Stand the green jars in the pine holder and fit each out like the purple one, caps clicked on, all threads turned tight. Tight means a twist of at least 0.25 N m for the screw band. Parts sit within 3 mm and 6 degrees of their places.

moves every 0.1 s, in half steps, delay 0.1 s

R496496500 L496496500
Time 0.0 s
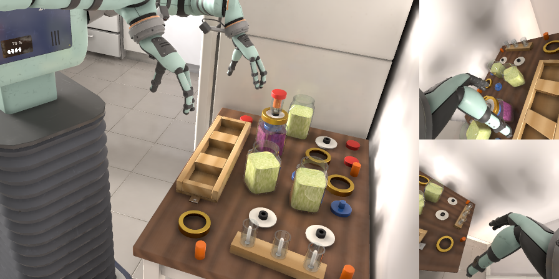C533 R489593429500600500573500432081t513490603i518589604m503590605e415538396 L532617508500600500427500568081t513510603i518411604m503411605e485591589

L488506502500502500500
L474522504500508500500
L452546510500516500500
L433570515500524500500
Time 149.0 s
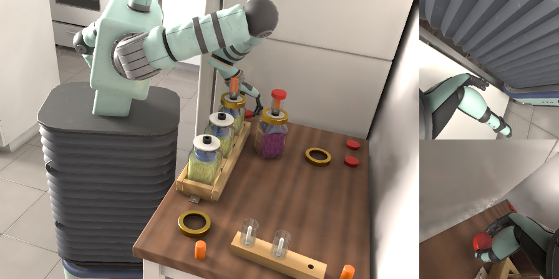C533 R543663550500600500600500490036t513514604i518562605m504562606e534571498 L448752625500600500432500573081t513510603i518411604m503411605e392650636

R480388466500538500500
R479386463500540500500
R479388463497540501500
R479392463497542501500
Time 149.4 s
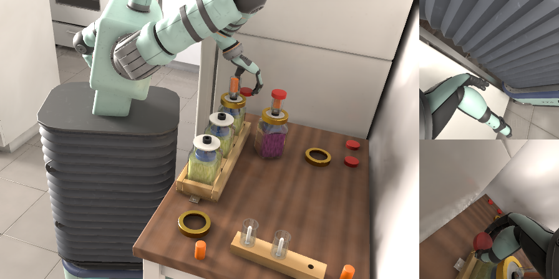C533 R539639543501600501593500463035t513513604i518562606m504562606e524555489 L448752625500600500432500573081t513510603i518411604m503411605e392650636

R477402462499544502500
R473432456499550502500
R471464451498554499500
R474484454498552499500
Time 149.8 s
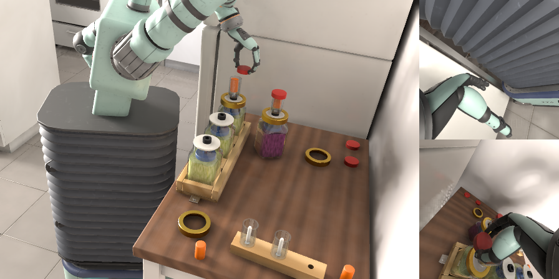C533 R535621536500600501579500439035t513513604i518562606m504562606e513545483 L448752625500600500432500573081t513510603i518411604m503411605e392650636

R478496460499546502500
R483502469499534502500
R487504479498522499500
R492502488498512499500
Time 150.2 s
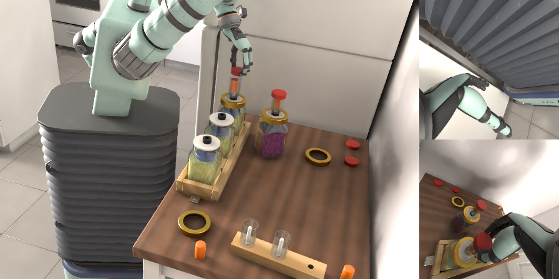C533 R530618526500600501550501413036t513513604i518562606m504562606e511544480 L448752625500600500432500573081t513510603i518411604m503411605e393650636

hold
hold
Rt502512498
R498500499
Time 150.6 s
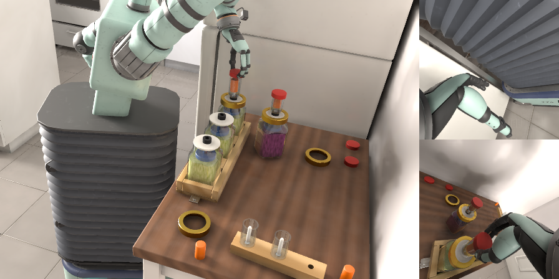C533 R529619525500600500545500411036t513513604i518562606m504562606e511544480 L448752625500600500432500573081t513510603i518411604m503411605e392650636

R499512497
R499520497
R499514497
R498502499
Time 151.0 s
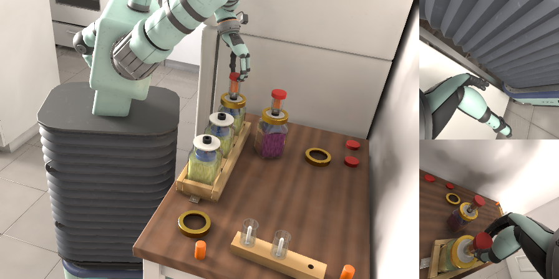C533 R529622525500600500545500411036t514513604i518562606m504561605e513545481 L448752625500600500432500573081t513510603i518411604m503411605e392650636

hold
hold
R499498497t499509499i499494499m500496499
Rt500503500i500498500m500499500
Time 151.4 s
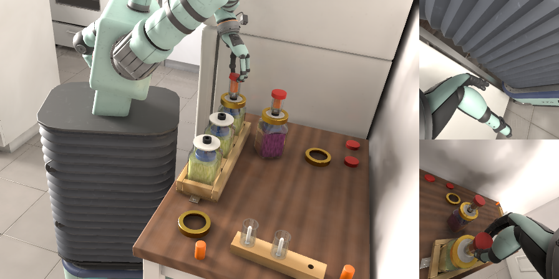C533 R529622525500600500545500411035t514513604i518562606m504561605e513546481 L448752625500600500432500573081t513510603i518411604m503411605e392650636

R498496499t500499500i500501500m500501500
R498494499t500499500i500501500m500502500
R498494499t500498500i500502500m500502500
R496494498t500498500i500503500m500503500
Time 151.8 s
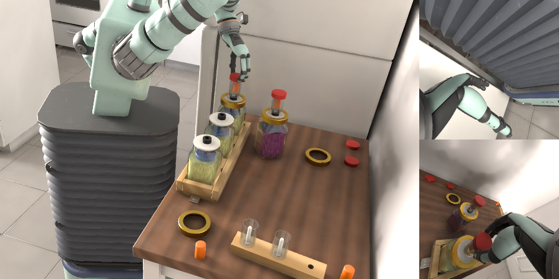C533 R529622525500600500545500411039t514512605i518563606m504563606e513546481 L448752625500600500432500573081t513510603i518411604m503411605e392650636

R496488498t500495500i500507500m500507500
R498484499m500507500
R498484499t499498500
R497486501
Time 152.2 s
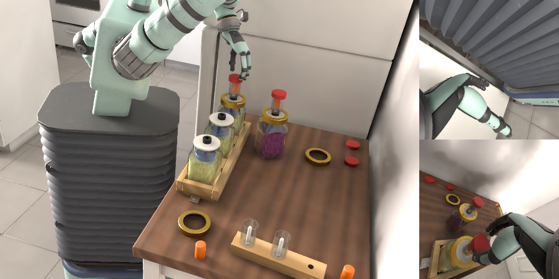C533 R529620525500600500545500411049t514507605i518570606m504569606e512545480 L448752625500600500432500573081t513510603i518411604m503411605e392650636

hold
hold
hold
Rt500506500i500495500m500494500
R496496498t500512500i500490500m500489500
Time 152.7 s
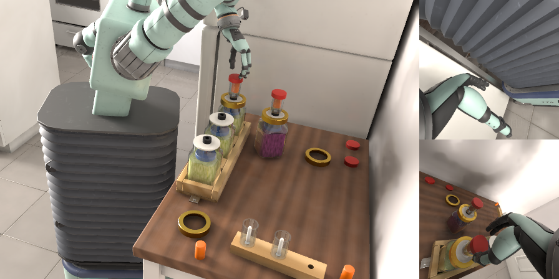C533 R529619525500600500545500411050t513507605i518570606m504571606e511544480 L448752625500600500432500573081t513510603i518411604m503411605e392650636

Rt500512500i500489500m500488500
R499496497t500511500i500488500m500489500
Rt500503500i500493500m500494500
R498498499t500503500i500495500m500496500
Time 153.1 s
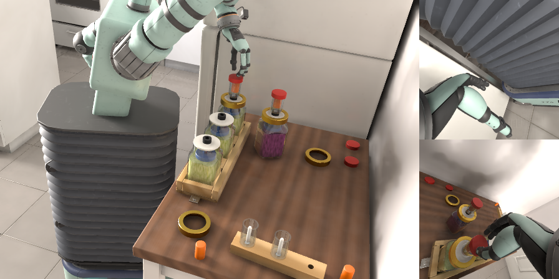C533 R529618525500600500545500411025t513520605i518558606m504557606e511544480 L448752625500600500432500573081t513510603i518411604m503411605e392650636

Rt500500499i500498499
R498500499t500509498i499494498m500496499
Rt500502500i500500499m500499500
R499502497t500505499i500497499m500498499
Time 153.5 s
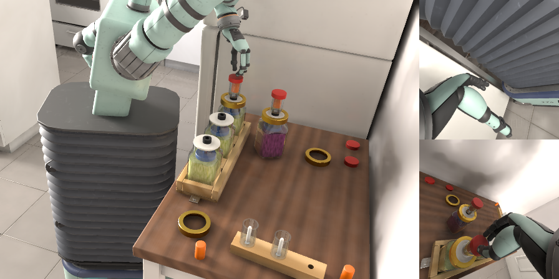C533 R529619525500600500545500411019t513522604i518554605m504554606e511544480 L448752625500600500432500573081t513510603i518411604m503411605e392650636

R497504497t501512497i500493498m500496498
R496506498t500499501i500502501m500501500
R498508499
R498508499t499493502
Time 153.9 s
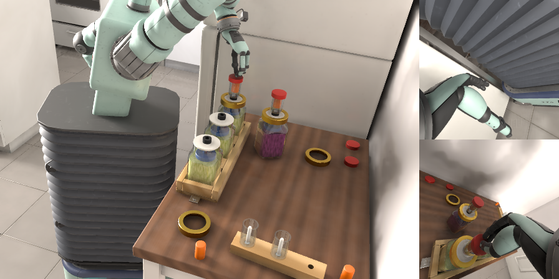C533 R529620525500600500545500411009t513529603i518550604m504552604e512545481 L448752625500600500432500573081t513510603i518411604m503411605e392650636

R498508499
R499512497t499496501m500502501
R499516497t499495501i500503501
R499520497t499494501
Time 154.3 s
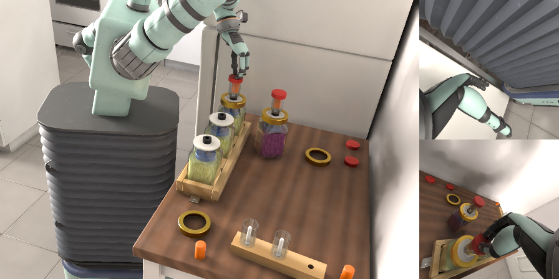C533 R529621525501600500545499411013t513528604i518553605m504553605e513545481 L448752625500600500432500573081t513510603i518411604m503411605e393650636

R499520497t499493501i500503501m500502501
R499522497t499492501i500504501
Rt499491502
Rt498491502
Rt498490503m499502502
Rt498489503i500504502
Rt498484502i500509501m499507502
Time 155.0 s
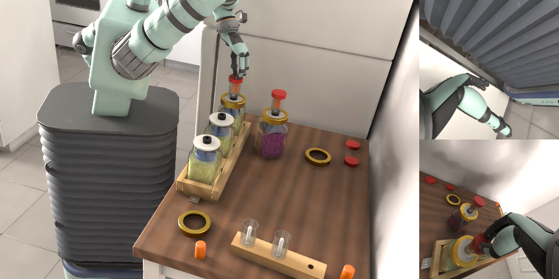C533 R529621526502600500545499411013t513528603i518553605m504554604e513545481 L448752625500600500432500573081t513510603i518411604m503411605e393650636

R500516496t498476501i500516501m499514502
R500510496t498467500i500524500m499522501
R500500496t499460497i500530498m500529500
R502488496t500476497i500519498m500532497
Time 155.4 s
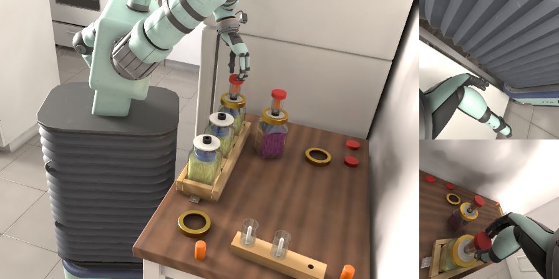C533 R529621525501600500545499411049t512506605i518571606m503565605e513545481 L448752625500600500432500573081t513510603i518411604m503411605e393650636

R504470495t501490498i500512499m501523497
R511462494500504500500t501497500i500507500m501510500
R537476485500514500500t501500501m501500502
R569494475500522500500m500497502
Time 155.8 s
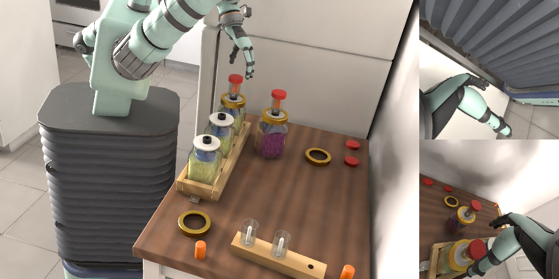C533 R532616524500600500543500410081t513489603i518589604m503593604e510543480 L448752625500600500432500573081t513510603i518411604m503411605e392650636

R594510466500528500500m500497501
R608518460501532498500
R608526458501534498500
R605534461499534497500
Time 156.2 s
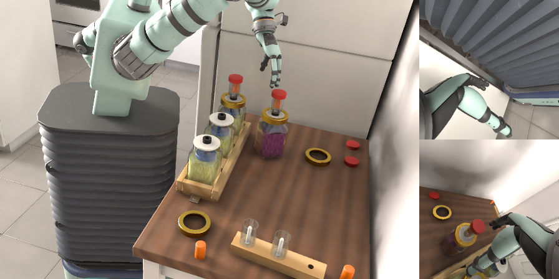C533 R553619517499600500522500402081t513489603i518590604m504590605e515547479 L448752625500600500432500573081t513510603i518411604m503411605e392650636

R592556467499528497500
R577580471499524497500
R567592474499522497500
R565598475500520496500
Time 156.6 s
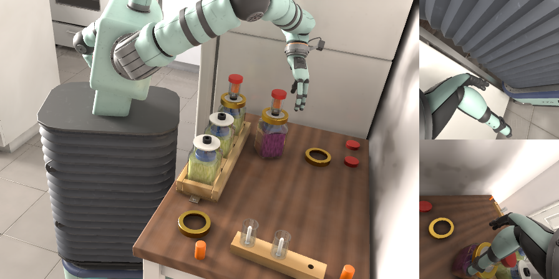C533 R573633510499600500500500400081t513489603i518590604m504590605e525558483 L448752625500600500432500573081t513510603i518411604m503411605e392650636

R565598475502518496500
R562596476501518498500
R554588479499518497500
R546574482499516497500
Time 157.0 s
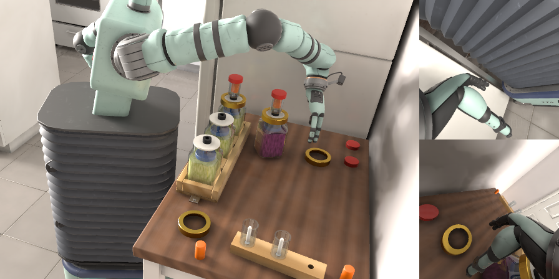C533 R585652505499600500487500401081t513489603i518590604m504590605e536576488 L448752625500600500432500573081t513510603i518411604m503411605e392650636

R534554486501510498500
R521536491501506498500
R510518496
hold
